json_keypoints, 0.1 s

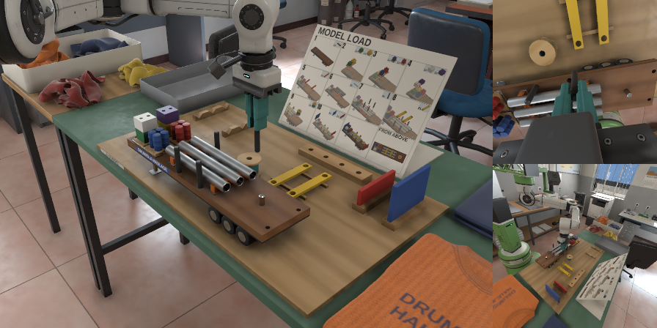R 739 -160 183, 0 0 -100, -31 -95 0, 11. Base. Camera -16 -607 606, 73 46 -51, 52 -85 -2
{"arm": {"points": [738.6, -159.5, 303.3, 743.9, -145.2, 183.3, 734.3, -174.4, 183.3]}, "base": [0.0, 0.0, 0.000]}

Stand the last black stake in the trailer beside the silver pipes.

{"arm": {"points": [718.1, -136.7, 302.9, 720.9, -127.2, 182.9, 714.7, -146.2, 182.9]}, "base": [0.1, -0.2, 0.000]}
